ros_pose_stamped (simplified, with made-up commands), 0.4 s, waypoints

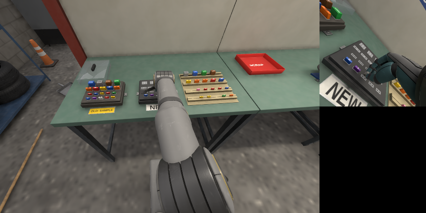R 463 125 65, 11 0 -99, 99 0 11, 1, tips 13 33 104, 20 47 105, 5 47 105. Base. Camera 15 153 505, 62 -5 -78, -8 -100 0
pose: {position: {x: 0.4629, y: 0.1250, z: 0.0648}, orientation: {x: 0.706, y: 0.706, z: 0.039, w: 0.037}}
gripper: {position: 0.0010}
thumb: {thumb_x: 0.0128, thumb_y: 0.0330, thumb_z: 0.1041}
index: {index_x: 0.0197, index_y: 0.0467, index_z: 0.1049}
middle: {middle_x: 0.0055, middle_y: 0.0466, middle_z: 0.1047}
base: {forward: 0.0000, left: 0.0000, turn_left: 0.000}

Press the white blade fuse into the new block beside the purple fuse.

pose: {position: {x: 0.4622, y: 0.1252, z: 0.0596}, orientation: {x: 0.703, y: 0.709, z: 0.048, w: 0.035}}
gripper: {position: 0.0000}
thumb: {thumb_x: 0.0138, thumb_y: 0.0465, thumb_z: 0.0986}
index: {index_x: 0.0187, index_y: 0.0397, index_z: 0.1019}
middle: {middle_x: 0.0045, middle_y: 0.0401, middle_z: 0.1017}
base: {forward: 0.0001, left: 0.0001, turn_left: 0.000}
